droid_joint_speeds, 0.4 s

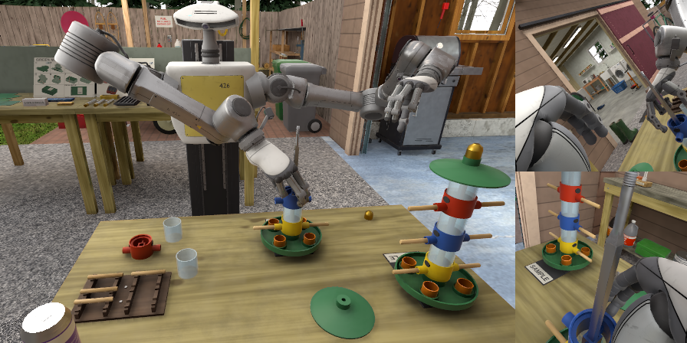R joints 106 35 -106 111 48 -33 117, 595 154 157, -15 39 -91, 94 35 0, 66, tips 12 9 134, 25 91 135, 7 91 135, -11 45 68. L joints 15 78 22 106 123 -69 -29, 552 434 312, 29 -40 -87, -51 70 -50, 66, tips 12 -10 134, 25 -92 136, 7 -92 135, -11 -44 72. Torso joints 573. Base. Camera 1238 -66 513, -89 19 -41, 20 98 1

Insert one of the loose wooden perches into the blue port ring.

[0.08, 0.30, -0.15, 0.11, 0.13, 0.10, -0.21, 0.45, 0.002, 0.016, 0.000, 0.000, -0.012, 0.000, 0.000, -0.012, 0.000, 0.000, -0.002, 0.004, 0.01, 0.00, 0.00, 0.00, 0.00, 0.00, 0.00, 0.36, 0.000, 0.000, 0.000, 0.000, 0.000, 0.000, 0.000, 0.000, 0.000, 0.000, 0.000, 0.000, -0.001, 0.000, 0.000, 0.000]
